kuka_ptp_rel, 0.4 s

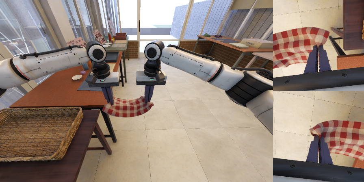R joints 88 18 -78 81 87 -100 60, 502 -61 178, 0 2 -100, -5 100 2, 4. L joints 96 32 -88 91 96 -94 62, 491 137 177, 0 -2 -100, -5 100 -2, 5. Torso joints 357. Base. Head 0 40. Camera 154 -1 536, 77 0 -64, 0 -100 0

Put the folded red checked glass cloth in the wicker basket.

R: PTP_REL {A1 0.04, A2 -0.05, A3 0.04, A4 0.15, A5 -0.01, A6 -0.02, A7 0.20}
R: GRIP(6.1)
L: PTP_REL {A1 0.07, A2 0.21, A3 0.05, A4 0.35, A5 0.01, A6 -0.05, A7 0.15}
L: GRIP(0.0)
SET_base({forward 9.9, left 0.3, turn_left 7.36})
